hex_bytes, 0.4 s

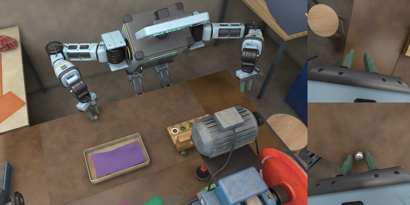R -347 1212 883, 23 97 -12, -48 0 -88, 38. L 495 1126 990, 10 96 -25, -93 0 -37, 32. Base. Camera 1239, -1 78 62, 100 1 0

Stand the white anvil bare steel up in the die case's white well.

8018018008117EB803FB4800800800800800800B5B800800800
